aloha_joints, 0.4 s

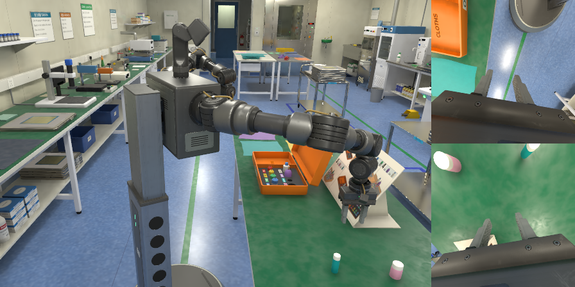R joints 100 68 -120 88 -69 5 47, 454 -569 122, 0 1 -100, -88 47 0, 52. L joints 112 44 -119 126 -70 4 -129, 430 299 203, 1 0 -100, -88 47 0, 44. Torso joints 788. Base. Camera -437 -1211 784, 44 82 -36, 89 -47 1
[1.949, 0.772, -2.085, 2.205, -1.217, 0.070, -2.254, 0.40, 1.750, 1.193, -2.101, 1.536, -1.209, 0.085, 0.828, 0.47, 0.788, 0.000, 0.000, 0.000]

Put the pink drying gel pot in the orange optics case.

[1.954, 0.772, -2.083, 2.206, -1.220, 0.076, -2.253, 0.40, 1.738, 1.147, -2.213, 1.143, -1.146, 0.261, 0.518, 0.47, 0.786, 0.000, 0.000, 0.000]
